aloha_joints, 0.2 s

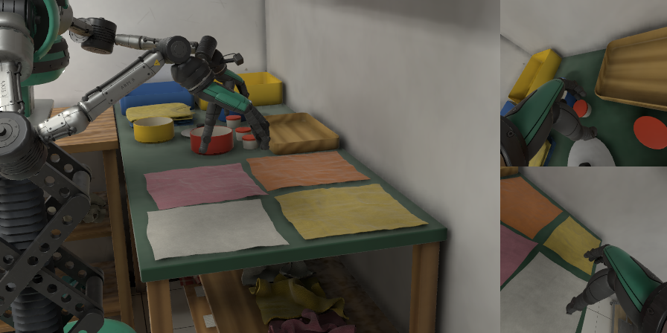R joints -1 46 16 124 45 -82 15, 441 -362 170, 0 0 -100, 100 0 0, 96, tips 15 -12 123, 21 106 124, 4 106 125, -13 107 122, -28 104 102. L joints 54 53 -60 87 31 -75 79, 579 366 71, 0 -1 -100, -73 -68 0, 67, tips 15 -6 124, 23 -88 125, 7 -88 125, -10 -40 66, -21 -39 60. Torso joints 285. Base. Camera 227 -1599 533, 19 93 -31, 98 -21 -4
[0.944, 0.920, -1.046, 1.512, 0.537, -1.302, 1.373, 0.70, 0.015, -0.006, 0.124, 0.023, -0.088, 0.125, 0.007, -0.088, 0.125, -0.010, -0.040, 0.066, -0.021, -0.039, 0.060, -0.013, 0.810, 0.271, 2.159, 0.779, -1.430, 0.254, 1.00, 0.015, -0.012, 0.123, 0.021, 0.106, 0.124, 0.004, 0.106, 0.125, -0.013, 0.107, 0.122, -0.028, 0.104, 0.102, 0.285, 0.000, 0.000, 0.000]

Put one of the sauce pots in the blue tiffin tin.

[0.925, 0.982, -1.038, 1.503, 0.593, -1.165, 1.228, 0.69, 0.015, -0.006, 0.124, 0.023, -0.088, 0.125, 0.007, -0.087, 0.125, -0.011, -0.040, 0.067, -0.021, -0.039, 0.060, -0.013, 0.810, 0.271, 2.159, 0.779, -1.430, 0.253, 1.00, 0.015, -0.012, 0.123, 0.021, 0.106, 0.124, 0.004, 0.106, 0.125, -0.013, 0.107, 0.122, -0.028, 0.104, 0.102, 0.285, 0.000, 0.000, 0.000]
